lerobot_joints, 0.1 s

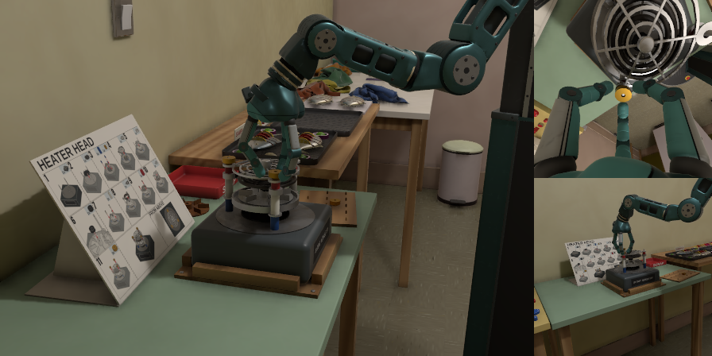R joints 37 25 85 -7 -71 -169, 475 -312 206, 0 0 -100, -67 74 0, 34, tips 0 -26 152, 22 13 153, -22 13 152. Torso joints 839. Base. Camera 1310 316 517, -75 -58 -30, -61 79 1
{"j1.pos": 36.7, "j2.pos": 25.0, "j3.pos": 85.2, "j4.pos": -7.5, "j5.pos": -70.8, "j6.pos": -169.2, "grip.pos": 23, "thumb_x.pos": 0.0, "thumb_y.pos": -25.6, "thumb_z.pos": 152.3, "index_x.pos": 21.7, "index_y.pos": 12.5, "index_z.pos": 152.7, "middle_x.pos": -21.7, "middle_y.pos": 12.5, "middle_z.pos": 152.4, "t1.pos": 839.3, "forward.pos": 0.0, "left.pos": 0.0, "turn_left.pos": 0.0}

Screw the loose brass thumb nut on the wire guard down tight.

{"j1.pos": 36.8, "j2.pos": 24.9, "j3.pos": 85.2, "j4.pos": -7.5, "j5.pos": -70.9, "j6.pos": -168.9, "grip.pos": 22, "thumb_x.pos": 0.0, "thumb_y.pos": -24.6, "thumb_z.pos": 152.3, "index_x.pos": 19.7, "index_y.pos": 11.5, "index_z.pos": 152.6, "middle_x.pos": -20.7, "middle_y.pos": 11.5, "middle_z.pos": 152.4, "t1.pos": 839.3, "forward.pos": 0.0, "left.pos": 0.0, "turn_left.pos": 0.0}
